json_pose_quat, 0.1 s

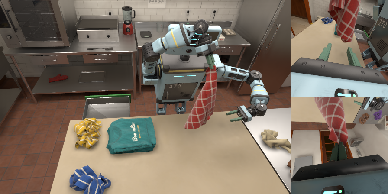R 420 19 1511, 50 31 -81, -39 91 11, 2. L 417 276 1086, 0 -97 -26, -100 1 0, 50. Base. Camera 1179 -435 2004, -74 10 -67, 11 99 3
{"right": {"position": [0.420, 0.019, 1.511], "rotation": [0.291, -0.175, 0.934, 0.111], "gripper": 0.002}, "left": {"position": [0.417, 0.276, 1.086], "rotation": [0.430, 0.559, -0.563, 0.430], "gripper": 0.050}, "base": [0.000, 0.000, 0.000]}

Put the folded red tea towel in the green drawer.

{"right": {"position": [0.420, 0.017, 1.511], "rotation": [0.281, -0.100, 0.944, 0.142], "gripper": 0.000}, "left": {"position": [0.417, 0.275, 1.093], "gripper": 0.051}}
